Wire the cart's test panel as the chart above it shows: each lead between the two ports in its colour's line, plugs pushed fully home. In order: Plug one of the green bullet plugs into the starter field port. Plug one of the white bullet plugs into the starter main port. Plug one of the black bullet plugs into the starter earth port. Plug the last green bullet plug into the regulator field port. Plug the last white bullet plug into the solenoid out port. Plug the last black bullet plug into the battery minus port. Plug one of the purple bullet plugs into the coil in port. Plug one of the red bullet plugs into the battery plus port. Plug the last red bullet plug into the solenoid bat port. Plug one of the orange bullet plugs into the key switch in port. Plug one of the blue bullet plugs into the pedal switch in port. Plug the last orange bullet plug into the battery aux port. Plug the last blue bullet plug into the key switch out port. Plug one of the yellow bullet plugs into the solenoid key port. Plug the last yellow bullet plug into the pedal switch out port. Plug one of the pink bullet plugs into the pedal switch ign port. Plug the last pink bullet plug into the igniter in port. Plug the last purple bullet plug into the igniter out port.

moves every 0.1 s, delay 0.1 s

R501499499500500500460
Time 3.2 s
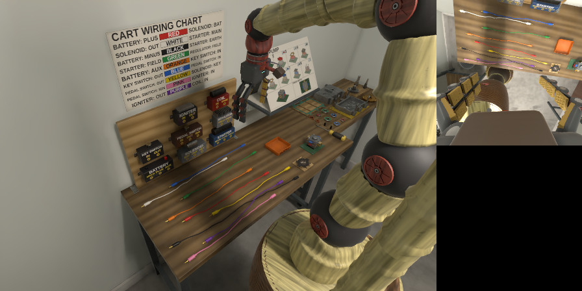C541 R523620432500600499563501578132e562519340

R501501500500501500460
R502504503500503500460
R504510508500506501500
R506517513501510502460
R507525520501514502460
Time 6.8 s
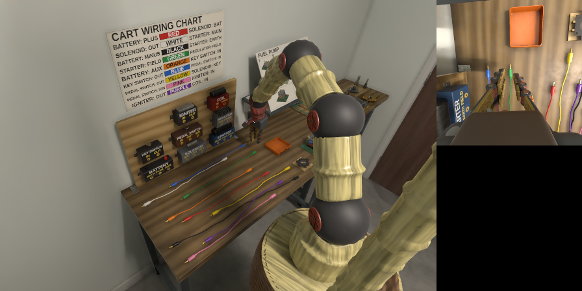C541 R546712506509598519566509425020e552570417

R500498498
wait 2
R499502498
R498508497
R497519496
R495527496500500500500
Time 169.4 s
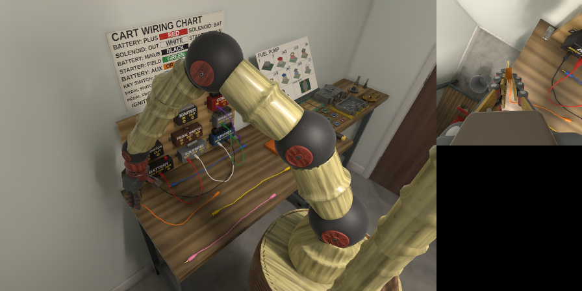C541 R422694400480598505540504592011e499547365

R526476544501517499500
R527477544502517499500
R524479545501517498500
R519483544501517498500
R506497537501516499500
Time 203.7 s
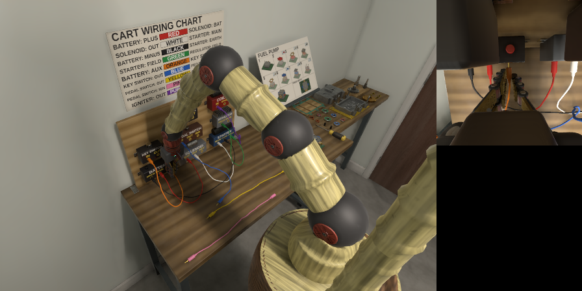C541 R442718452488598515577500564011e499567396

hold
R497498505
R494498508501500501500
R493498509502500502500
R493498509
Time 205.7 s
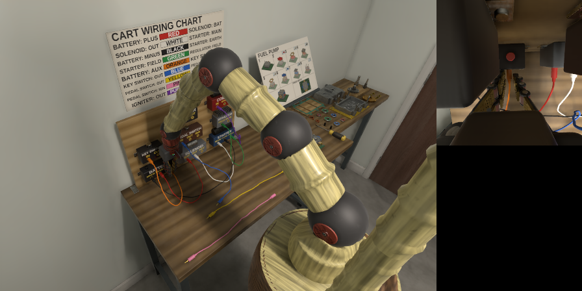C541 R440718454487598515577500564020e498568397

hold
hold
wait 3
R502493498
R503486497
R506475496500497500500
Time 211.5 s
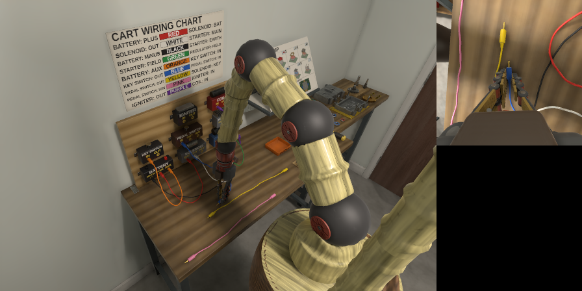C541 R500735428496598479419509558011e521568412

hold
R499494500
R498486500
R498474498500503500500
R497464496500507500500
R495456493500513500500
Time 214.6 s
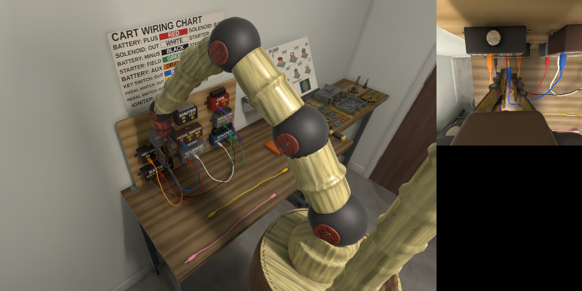C541 R437689442487598515576500565011e506548382

hold
hold
R501499501
hold
hold
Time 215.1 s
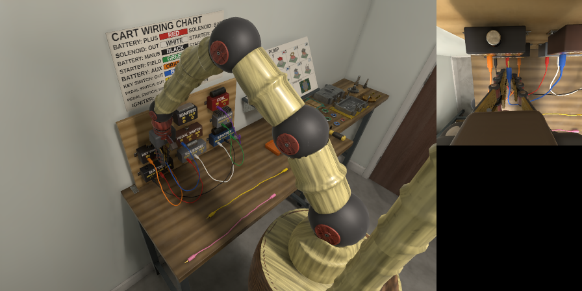C541 R437689443488598515576500565011e506548383

hold
R501498501500501500500
R500499502500502501500
R499499504501502501500
R498499505
R497498505500500500500
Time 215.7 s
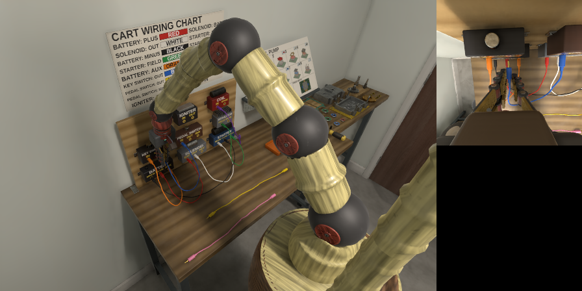C541 R436689444487598516577500563011e505549383

R497498505
R498499505
R498499505
R499498503
R500498502
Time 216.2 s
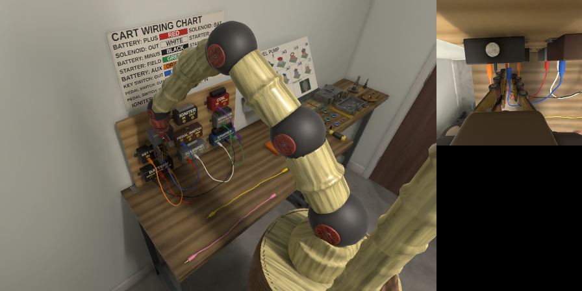C541 R434689446487598515577500564011e504551384

hold
hold
hold
R498498504501500501500
R496499507502500501500
R495498509502500501500
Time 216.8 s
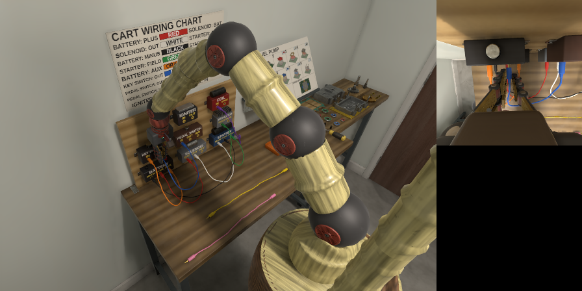C541 R434689447487598516577500564011e503551385

R494498510502500502500
R493497511
R493497511502500502500
hold
R493497510
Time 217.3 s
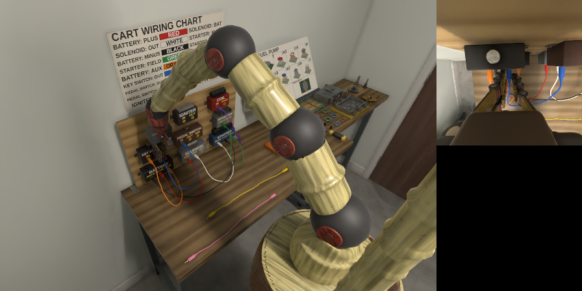C541 R433689448487598515577500564011e502553386

R497497505502500502500
R501498501501500501500
R502498500
hold
hold
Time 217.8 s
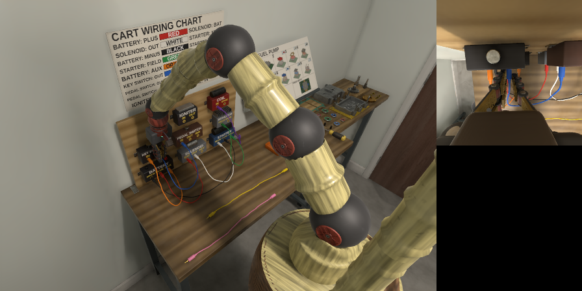C541 R433689448487598515577500564011e503552386

R501498501500500501510
R501498501500500500509
hold
hold
hold
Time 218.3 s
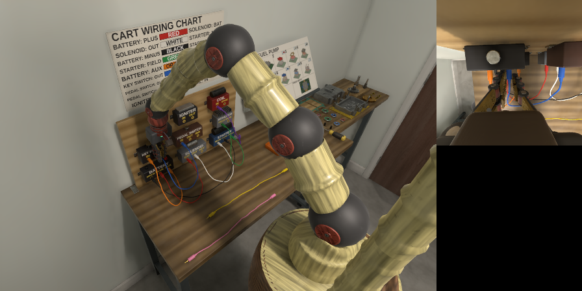C541 R433689448488598515577500564021e503552386

hold
hold
hold
R502499499
hold
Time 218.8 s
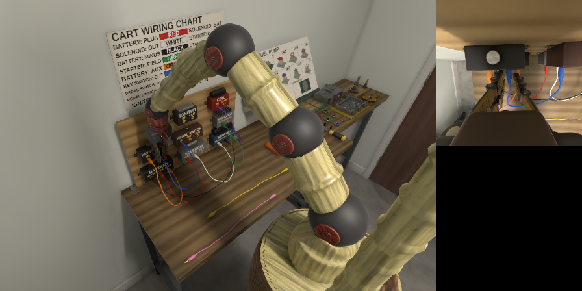C541 R433689448487598516577500564020e503552385

hold
hold
R502492499
R504485497
R509477493499496501500
R514472487499491501500
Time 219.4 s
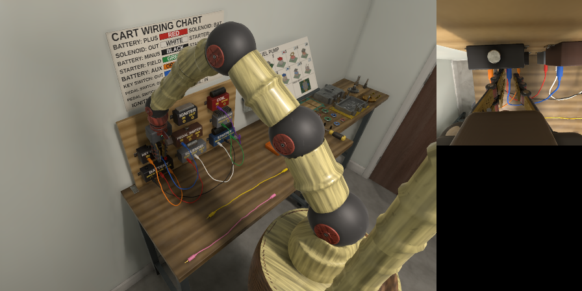C541 R434684447487598515575500566020e506548383

R522471480499484500500
R528473474499478500500
R532480471498474500500
R535488470498473500500
R536502471498472500500
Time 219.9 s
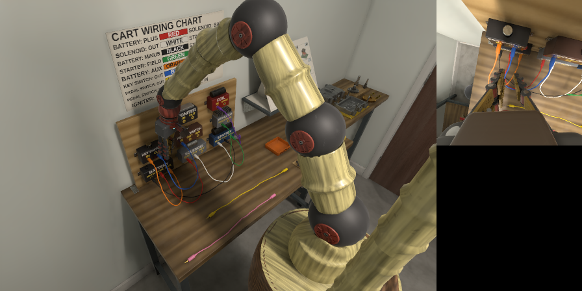C541 R447673435482598508548502588020e520535374

R537514472498471500500
R538522473498472499500
R538525473498472499500
R538526473498472499500
R538526473498471500500
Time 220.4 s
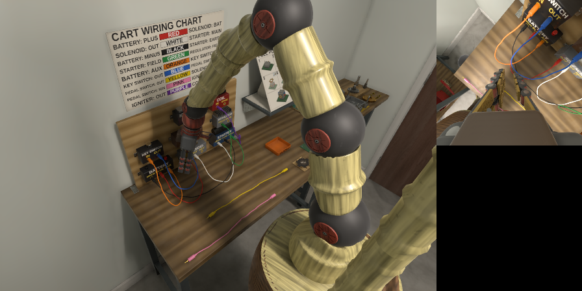C541 R467683420481598495497505600020e526533375

R536528475498471499500
R533531478499472499500
R526535486499473499500
R521538492499474499500
R515535497499478499500
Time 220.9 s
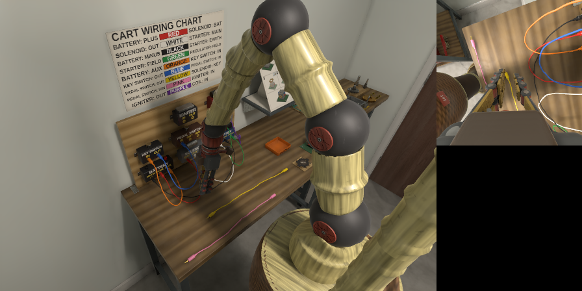C541 R483700409487598484448507585020e523542384

R510528499499483499500
R507518500500489500500
R505510499500494500500
R503503498501497500500
Re490500510
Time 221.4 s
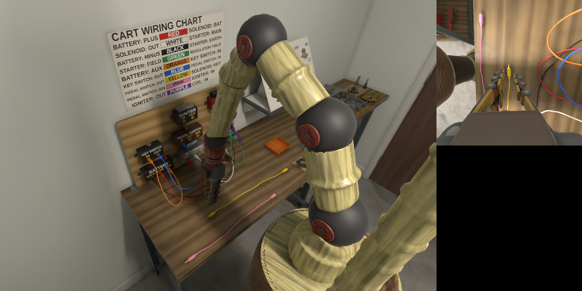C541 R487713409492598480429509570020e520549390

hold
hold
hold
R501499500
R501499500
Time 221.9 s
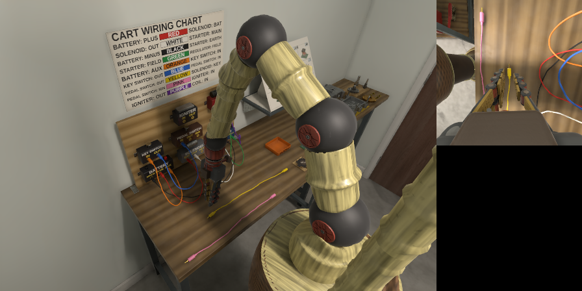C541 R487713409492598481429508570020e520549389

R500499500
hold
hold
hold
R502503499
R503509499
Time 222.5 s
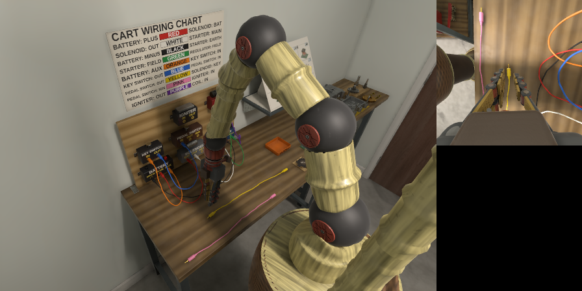C541 R487714409492598481429508570020e519549390

R505519500
R506527500500501500500
R507533499
R506532500
R505526499
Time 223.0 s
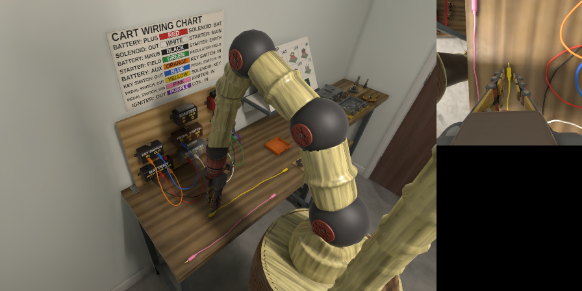C541 R490730410492598480430509571020e515561398

R503518498
R502511498
R502507498
R501502500500500500500
hold
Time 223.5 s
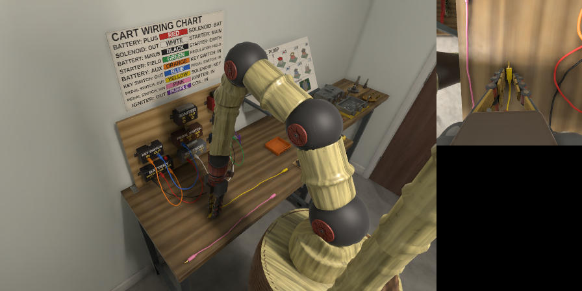C541 R490735409492598480430509571020e514566400

R501501500500500500480
hold
hold
hold
hold
hold
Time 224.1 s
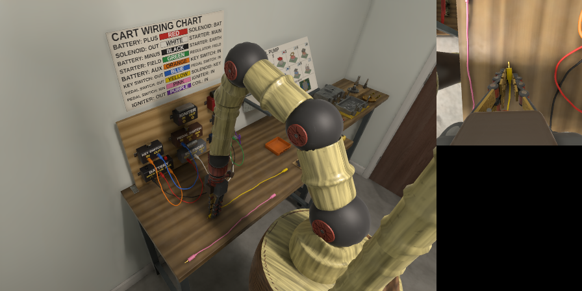C541 R491735409493598480430509571012e514566400

hold
hold
hold
hold
R499494501
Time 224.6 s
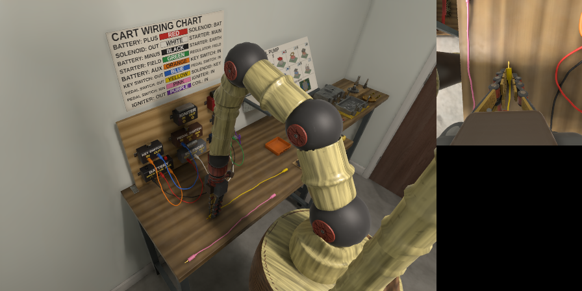C541 R491735409493598480430510571011e514566400

R499487502501501501500
R502476504500504500500
R506467508500507500500
R513465516500514501500
R520468524501522501500
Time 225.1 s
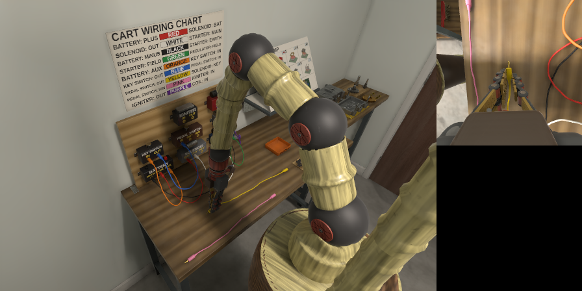C541 R492722414489598482439508579011e521556397

R526473532501526501500
R529477537501527500500
R529480539501527500500
R527481538502528499500
R516486538502528499500
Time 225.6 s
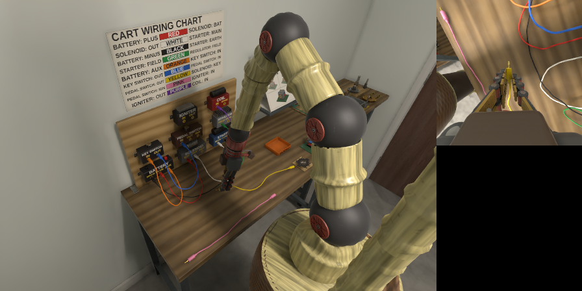C541 R506711431481598490480506598011e538547398

R503493539502528499500
R487502541502527499500
R476506543502527500500
R471508543502528500500
R472508542503528500500
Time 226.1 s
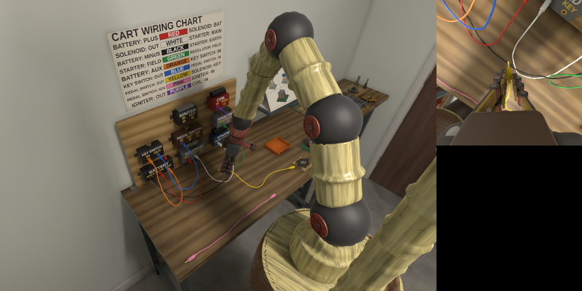C541 R501711454481598502531504595011e534553405

R473507540503527500500
R475506537503525500500
R479505531502522500500
R482504524502517500500
R486503518501511500500
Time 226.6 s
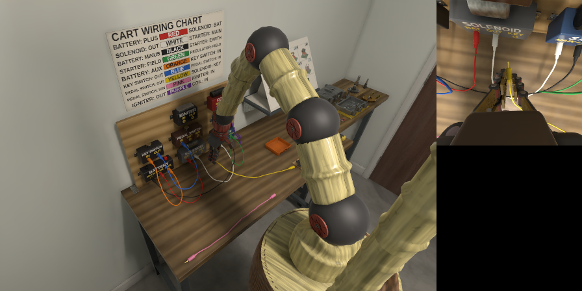C541 R487716476486598513572501570011e525562411

R490502512501507500500
R493500509
R494499506
R496499503
hold
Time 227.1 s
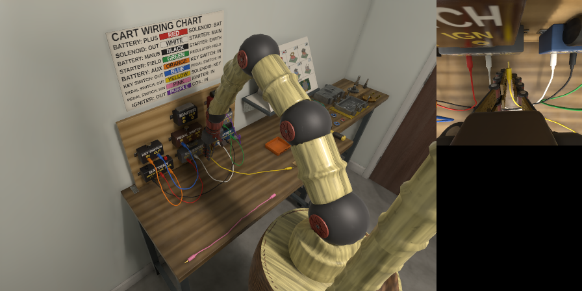C541 R483717481487598515576500565011e523566413

hold
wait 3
R500498498
R500498497
hold
hold
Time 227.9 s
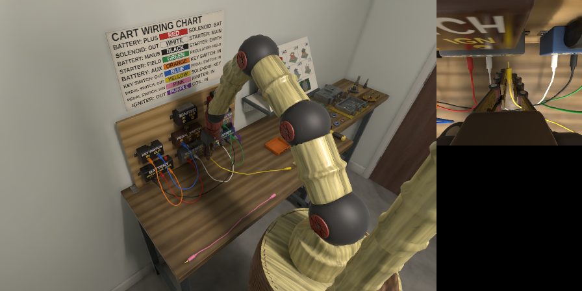C541 R483717481487598515576500565011e523566413

hold
R499498499500501500500
R498499501500502500500
R497499502
R497498503
R497497504
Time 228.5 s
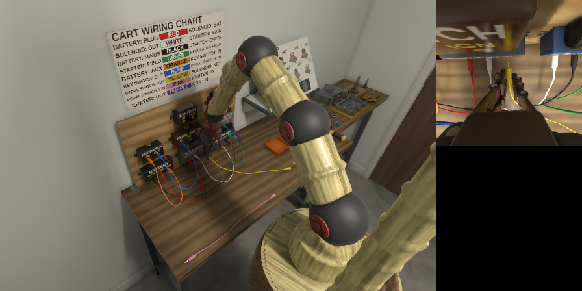C541 R482718482488598515577500564011e522567414

R497498503
R496499503
R496498504
R497497503501500501500
R498497501
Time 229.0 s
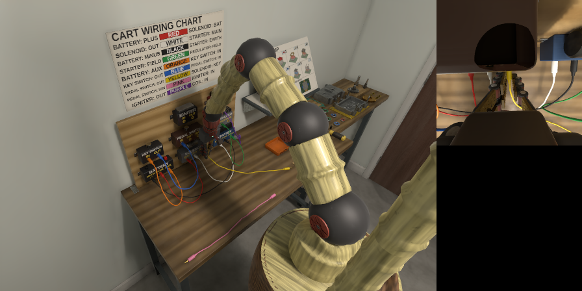C541 R480718484488598514577500564011e522568414

hold
hold
R496497504
R493498507
R492498509502500501500
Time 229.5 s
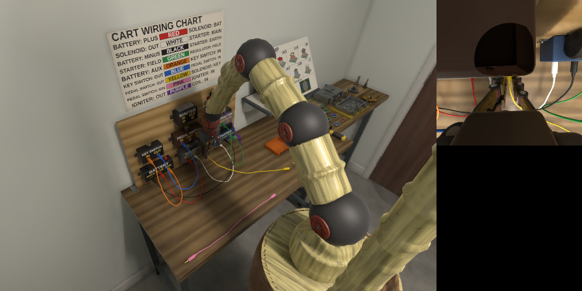C541 R479718485488598514577500564011e521569415

R492497509
R491497511503500502500
R490497512
R491496511
R492496509
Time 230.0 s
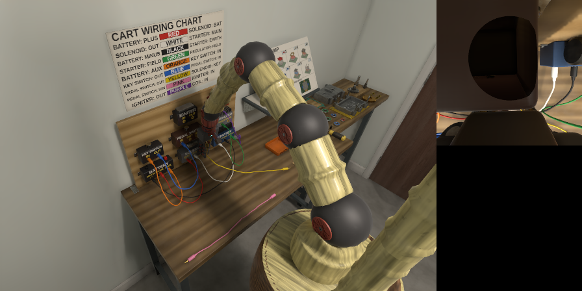C541 R478718486488598514577500563011e520571416

R496497504502500502500
R500497500501500501500
R500497499
R500497499501500500500
hold
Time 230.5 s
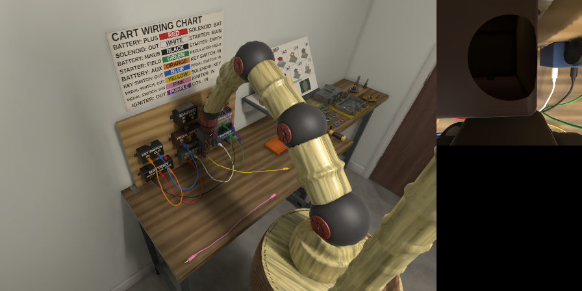C541 R478718486488598514577500563011e520570415

hold
R500498499501500501510
R500498499501500501509
hold
hold
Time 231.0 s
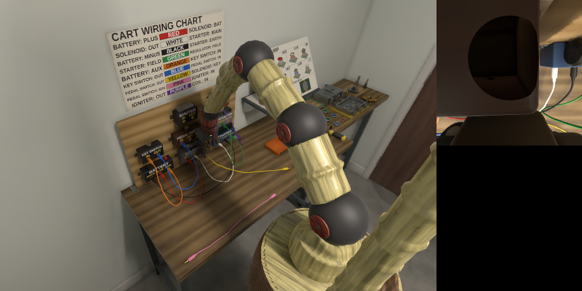C541 R478718486488598515577500564013e521570415

hold
R501498498500500500500
hold
hold
R501492498
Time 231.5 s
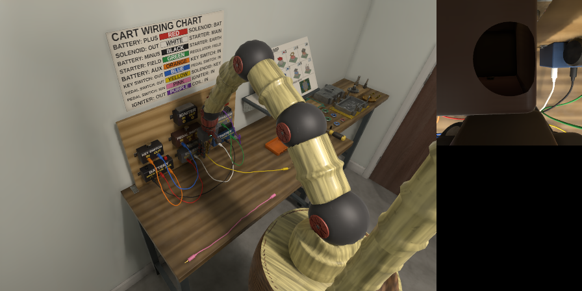C541 R479718486488598515577500564020e521570415

R503486496
R509481491500504501500
R517480484500509501500
R527486476499516501500
R535494470499522501500
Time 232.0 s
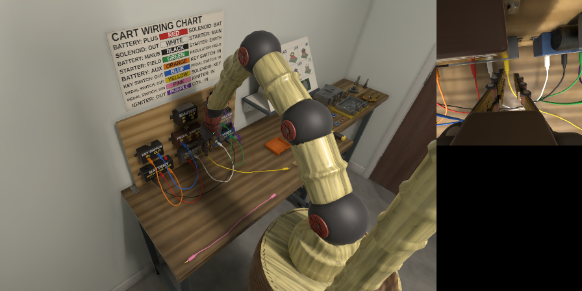C541 R488710479489598516587502549020e525560410

R540500466499525501500
R542499465499527501500
R543499464499528500500
R543499465500528500500
R544499468500528501500
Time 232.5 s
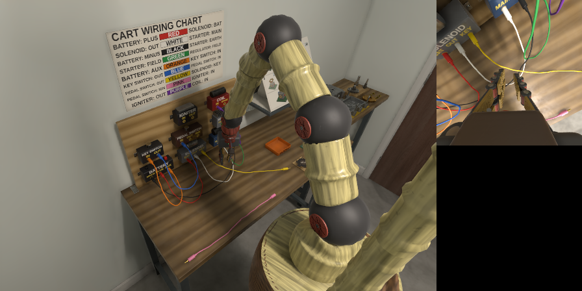C541 R509711462496598520600503505020e534550402

R546498474499528501500
R549498486499528501500
R552498498500528500500
R554498506500528500500
R554498510500528500500
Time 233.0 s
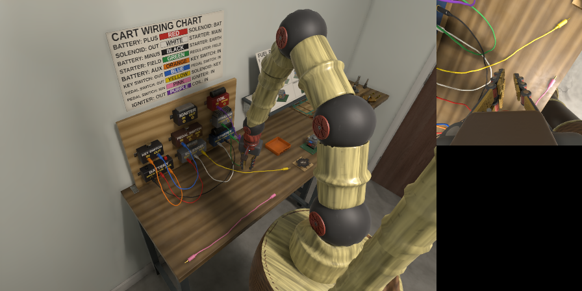C541 R536710457503598520589506455020e547548399

R554497512500528500500
R555496513501528500500
R555496513501528500500
R554497512501528499500
R550499516501527499500
